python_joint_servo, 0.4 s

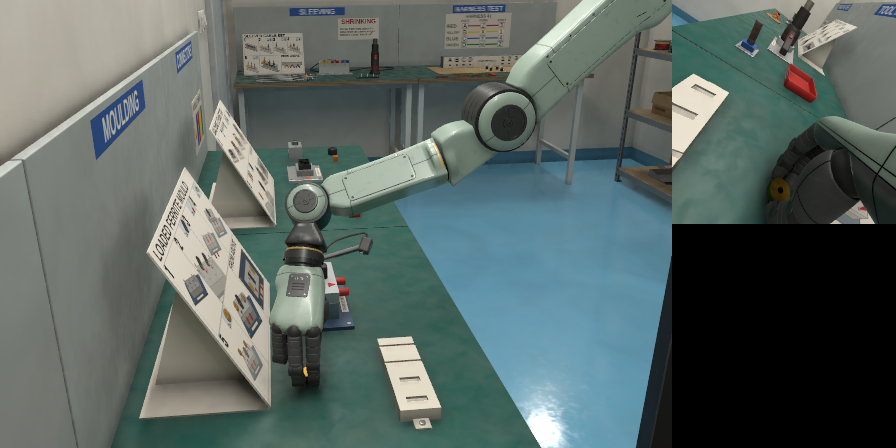R joints 1 40 32 39 -66 -89, 703 109 20, 0 0 -100, 30 96 0, 25, tips 20 31 149, 31 76 150, 9 75 151, -13 48 79. Torso joints 758. Base. Camera 782 981 597, -13 -93 -35, -99 15 -1
arm.servo_j([0.024, 0.704, 0.559, 0.684, -1.159, -1.545])
arm.gripper.move(0.025)
arm.move_thumb(0.020, 0.031, 0.149)
arm.move_index(0.031, 0.076, 0.150)
arm.move_middle(0.009, 0.075, 0.151)
arm.move_ring(-0.013, 0.048, 0.079)
torso.move(0.758)
base.move(0.000, 0.000, 0.000)

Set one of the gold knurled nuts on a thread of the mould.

arm.servo_j([0.025, 0.694, 0.575, 0.683, -1.160, -1.536])
arm.gripper.move(0.007)
arm.move_thumb(0.021, 0.046, 0.146)
arm.move_index(0.030, 0.070, 0.148)
arm.move_middle(0.008, 0.068, 0.148)
arm.move_ring(-0.013, 0.048, 0.076)
